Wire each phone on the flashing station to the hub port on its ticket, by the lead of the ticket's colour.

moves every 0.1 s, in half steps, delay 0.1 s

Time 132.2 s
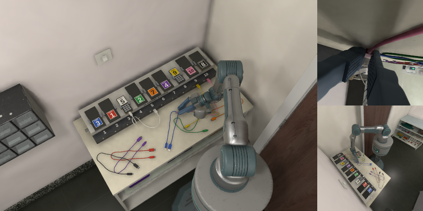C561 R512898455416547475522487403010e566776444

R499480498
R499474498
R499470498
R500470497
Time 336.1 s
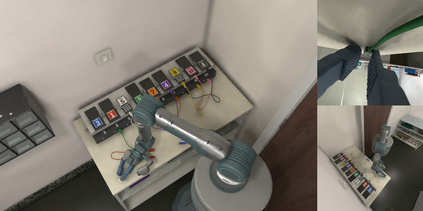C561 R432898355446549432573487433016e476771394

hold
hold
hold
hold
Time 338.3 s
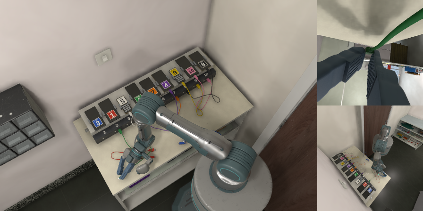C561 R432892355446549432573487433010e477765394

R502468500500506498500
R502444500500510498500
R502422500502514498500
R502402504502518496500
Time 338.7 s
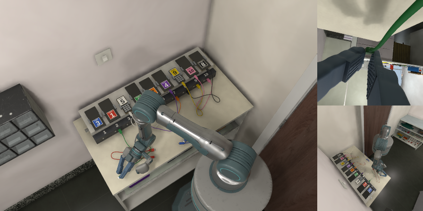C561 R432886355444550434570486430010e478759393

R502394510500520494500
R502394524498526494500
R504398540498532492500
R506402556499536492500
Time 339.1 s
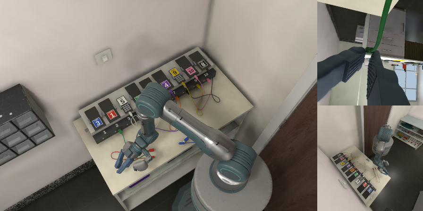C561 R432866358436553444558484420010e484737388

R508406566498538490500
R512414575498540490500
R515424581494544489500
R525442591494546490500
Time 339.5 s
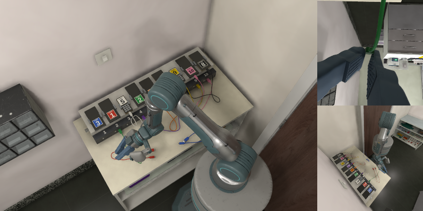C561 R433847371427557462533480408010e498717385

R535462597493548490500
R544486602494546490500
R550506603494544492500
R553520600493542493500
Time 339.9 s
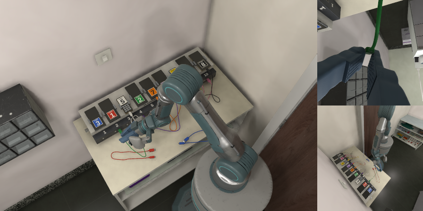C561 R439839391423561483500474404010e510707385

R555528598493542496500
R552534598498542499500
R549540598502544501500
R546546595508544502500
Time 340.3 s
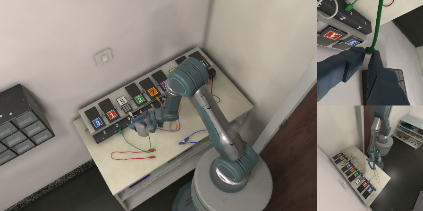C561 R450844411423563503471470409010e514710394

R543550594513546504500
R541556593519546505500
R537560591523546507500
R535562589523546505500
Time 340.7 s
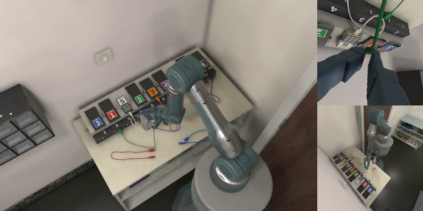C561 R458854431427560532445474421010e511720404

R529562582524544505500
R516556568520536502500
R499550552516528500500
R489530539510516500500
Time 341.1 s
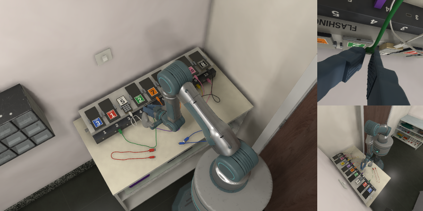C561 R464867448438551560424483437010e502739411

R486512525
R492500513
R497500503500500500500
hold
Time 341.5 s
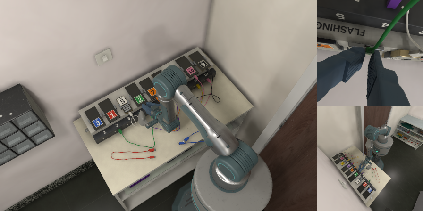C561 R462871454443548566420486442010e499744412

hold
R499504498501500502500
R497512499
R498512501503500503500
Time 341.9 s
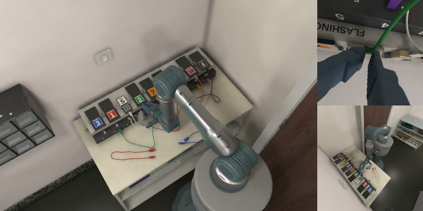C561 R461872454443548567420485442010e498745412

R498508501
R500504500
R499500503
R498498505499500503500
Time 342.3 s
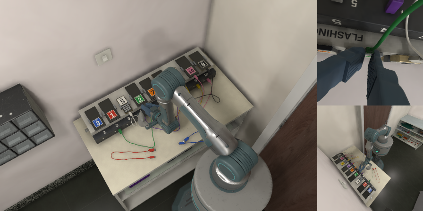C561 R461874455442546567420485442010e497749412

R498496505
R503496505
R505496506
R503496505
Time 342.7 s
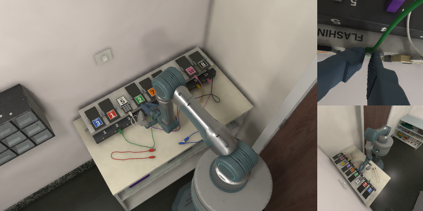C561 R460874456442546567420484442010e498749413

R497498504
R496496504499502503500
R496496509498502505500
R494496514496500506500
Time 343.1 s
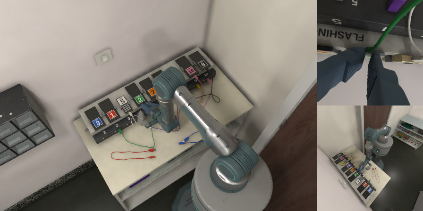C561 R460874456442546567420483442010e498749413

R491496516497500506500
R488496520
R487498521504500500500
R487496517507500496500
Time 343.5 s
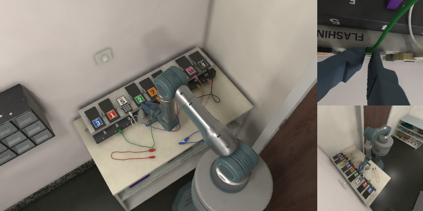C561 R460874457441547565421479443010e499748414

R486496516510500493500
R488498517
R491498516
R495498510
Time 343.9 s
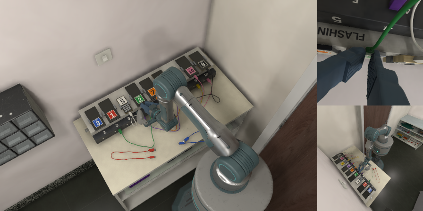C561 R460874457443548567420485442009e498748413

R501498502
R503498497
R505498496
hold
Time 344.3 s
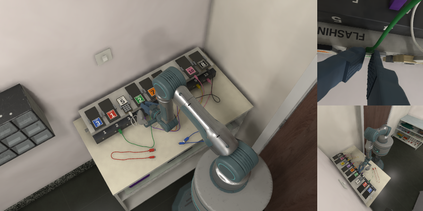C561 R460874457443547567420485442010e498748413

hold
R505498496500500500510
R503498496500500500507
hold
hold
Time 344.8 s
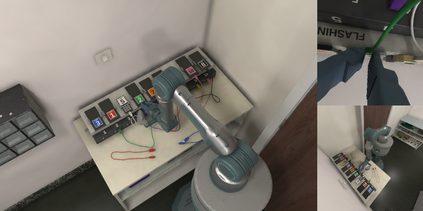C561 R460874457442546567420484442010e498749413

hold
hold
hold
R501498497
R506492495498502501503
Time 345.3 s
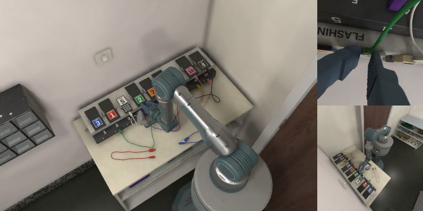C561 R460874457442546567420485442017e498749413

R514480491496506500500
R524468480487514502500
R531462461476526505500
R527468439467536509500
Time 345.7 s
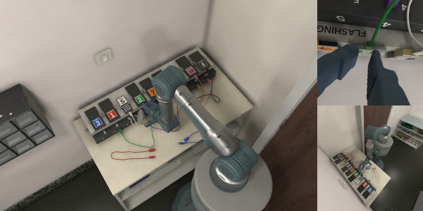C561 R463870454447550568416480449020e498744410

R518482424460542510500
R511498416457546513500
R511504415458550514500
R512504416460552515500
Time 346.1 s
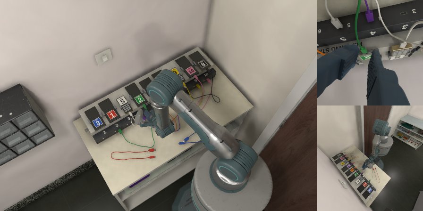C561 R467868439463566565408464484020e494731396

R512502419463552516500
R510502423465552517500
R509502424467552517500
R509502426467554518500
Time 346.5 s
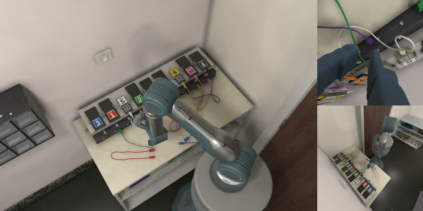C561 R469869423478578558416454529020e491723382

R509502428468554518500
R510502429469554517500
R508502431469556517500
R508510437470556516500
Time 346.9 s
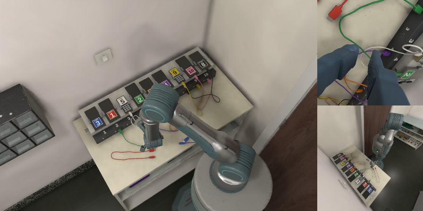C561 R470869408488588546441456568020e490718373

R508522445471556514500
R508542461472554509500
R505560475476550505500
R504562488481540504500
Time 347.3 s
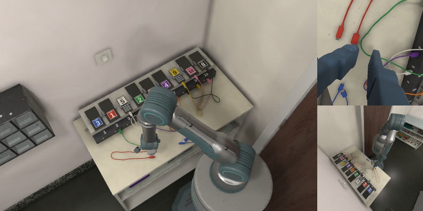C561 R471876398496595532477468592020e489719371

R504548494488528501500
R506526498492516502500
hold
hold
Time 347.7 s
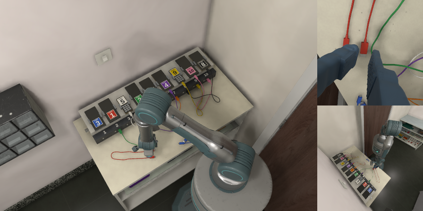C561 R471885396499597525495475597020e484727375

hold
R502498500
hold
hold
hold
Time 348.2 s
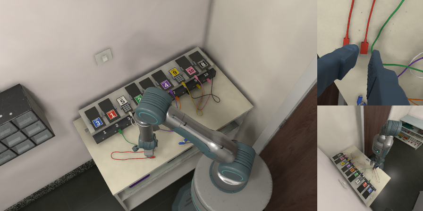C561 R471885397499597524495476597020e484727375

hold
R506498500
hold
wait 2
R500512500500496500500
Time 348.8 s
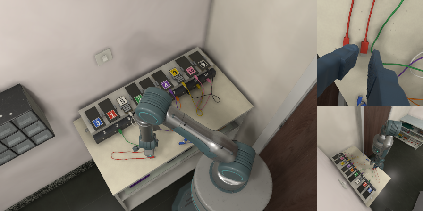C561 R472885397499597524495475597020e484727376

R496526502500492500500
R494542506500488500500
R492552510500486500500
R492552510500488500500
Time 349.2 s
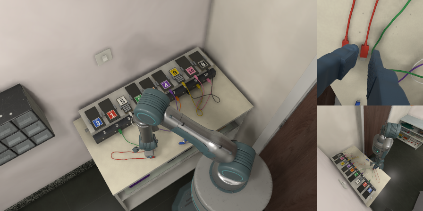C561 R470890397498597524490476596020e482732377

R494544510500492500500
R500532506
R504522504
R512510501
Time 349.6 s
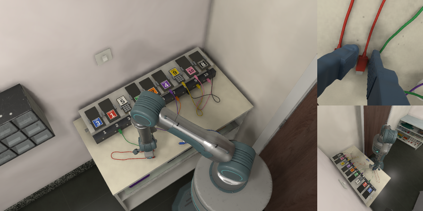C561 R469900399497597524484476596020e478742380

R516502501
R516502501
R512504499
R508504498500500500496
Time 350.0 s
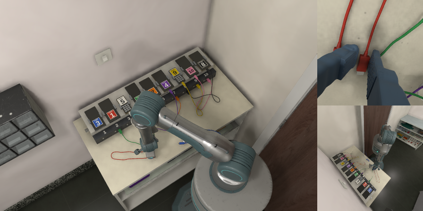C561 R470901399497597524484476596020e478743382

hold
R508504498500500500493
R506506498
R506506498500500500493
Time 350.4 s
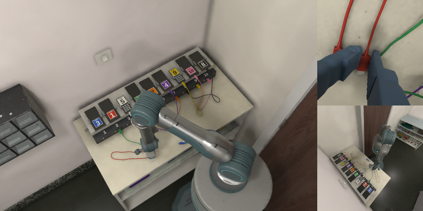C561 R471901399496597524484476596015e478743382

hold
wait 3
R506502498
R506498498
R506488498
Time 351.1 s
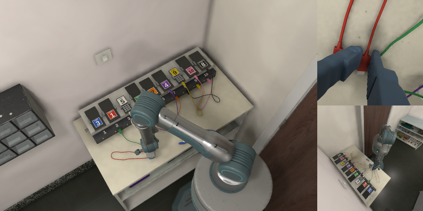C561 R471901399496597525484475595014e478743381

R506478498
R504470498
R504470498
R504480498
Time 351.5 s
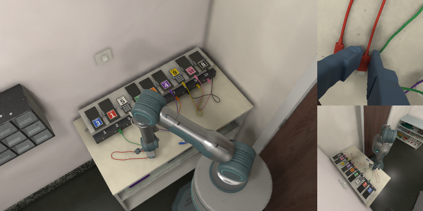C561 R471898399496597524484476596014e479740381

hold
R502498500
hold
hold
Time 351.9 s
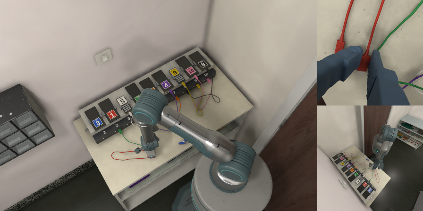C561 R471896399497597524484476596014e480737381

R502482498
R500466498500498502500
R493442490498492506500
R483432479494484508500
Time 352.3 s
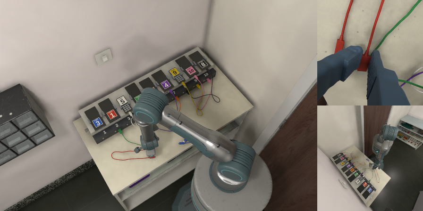C561 R471893399496597524484475596014e482734380

R455440456491474507500
R431464435489464507500
R416482424491458505500
R415488422491456504500
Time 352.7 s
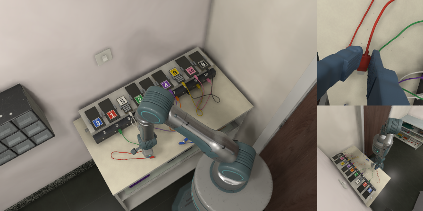C561 R462882391488598518468479593014e486724373

R413490421490456503500
R412490422491458505500
R410490422493458505500
R409490420492458505500
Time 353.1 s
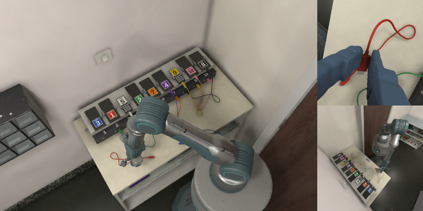C561 R444881375482598507442483580014e482725364

R409488421492458507500
R409488422493460507500
R409488421494460508500
R410490421498460507500
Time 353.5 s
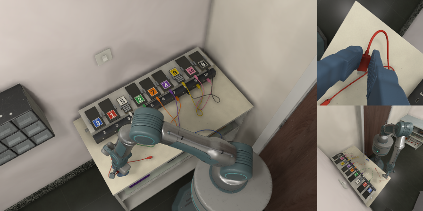C561 R426879359478598497422484560014e478728355

R412490423499460506500
R415492424501460506500
R414490423502462508500
R414490424504462509500
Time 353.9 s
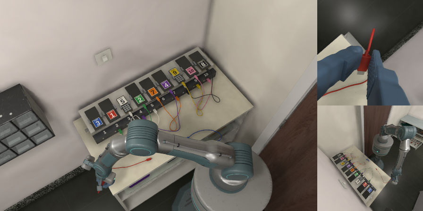C561 R408878343477597490408482536014e474734347

R415492425507462508500
R415492425509464508500
R421492430510466508500
R430492442509470509500
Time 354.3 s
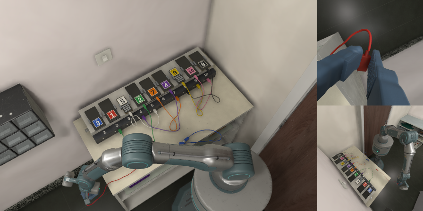C561 R390877327476596488403477509014e470743338

R451494473509470507500
R472496507508470506500
R504498548506474502500
R530502576504482498500
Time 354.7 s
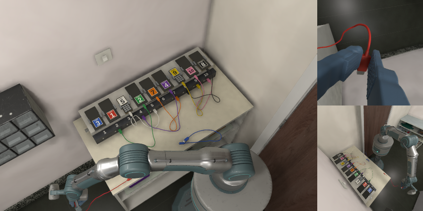C561 R378877321475596489405473485014e467750334

R547502593502486496500
R552504599501486494500
R553504601501486494500
R554504602501486496500
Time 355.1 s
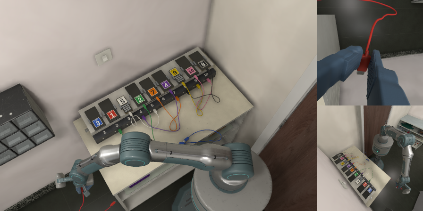C561 R386878338478597488407475473014e468746345

R554504602500488498500
R553502604500488498500
R553504603501488498500
R551504602500488500500
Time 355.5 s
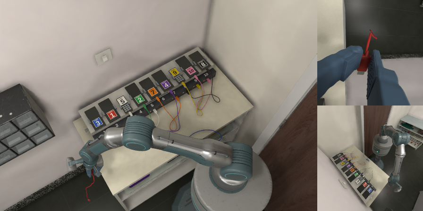C561 R396879360481597486409477465014e471743359

R550504602501490503500
R550504601501490504500
R549506600502490505500
R547514598502490505500
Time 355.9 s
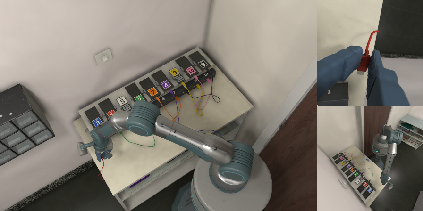C561 R406881381480597484413475458014e475742373

R540526591502490505500
R529540581502488505500
R512554558502490505500
R497560536504492506500
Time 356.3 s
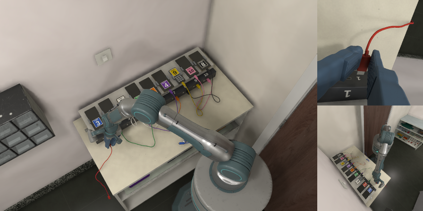C561 R414886400478596483417472451014e479746386

R488542525
R487516523505500504500
R492498516
hold
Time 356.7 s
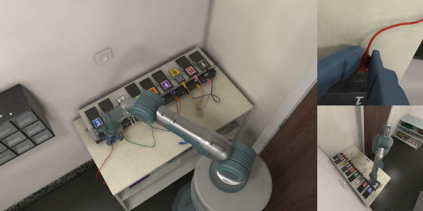C561 R412895407476596484420471447014e477755390

hold
hold
hold
hold
